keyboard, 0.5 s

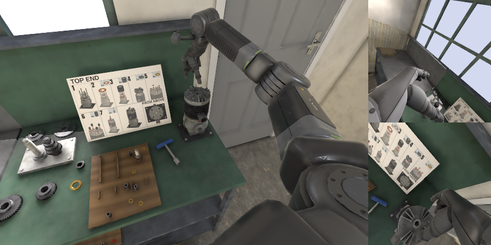R 35 386 638, 16 95 -25, -47 30 83, 62, tips 15 -6 125, 15 100 125, 6 43 75, -10 40 66, -21 39 60. L -454 42 -33, 7 44 90, 100 3 -9, 96, tips 15 12 123, 21 -106 124, 4 -106 125, -13 -107 122, -28 -104 102. Base. Head -34 45. Camera 1473, 0 71 70, 100 0 0

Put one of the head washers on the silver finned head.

R> a45 f32 s92 i3 q7 j3 x35 thumb 1 17 -17 index 1 -21 -17
